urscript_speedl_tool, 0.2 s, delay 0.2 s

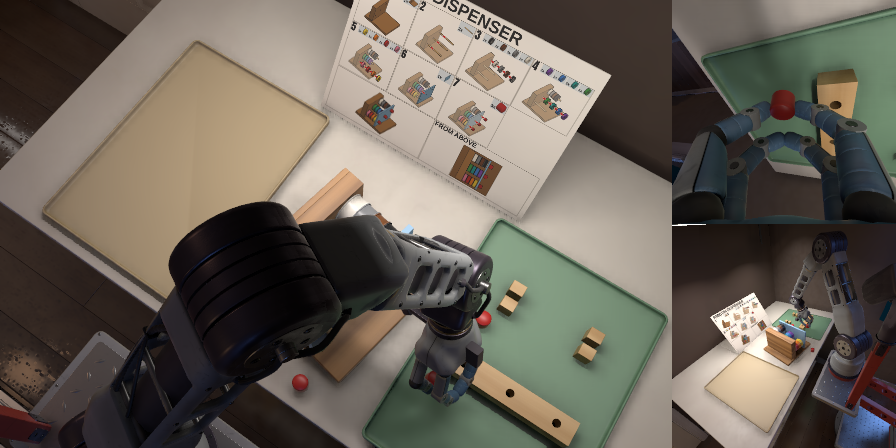R 156 1046 161, 7 91 -40, 71 24 66, 20, tips 19 -19 146, 18 17 146, -18 6 143, -18 -6 143. Base. Camera 1124, -1 93 37, 100 1 0

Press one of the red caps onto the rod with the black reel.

speedl(in_tool([0.063, 0.045, -0.048, 0.09, 0.74, -0.07]), a=5)
rq_move(245)
set_thumb([0.000, -0.010, 0.002])
set_index([0.000, 0.010, 0.007])
set_middle([0.000, 0.013, 0.008])
set_ring([0.000, -0.013, 0.008])
set_base([0.000, 0.000, 0.00])
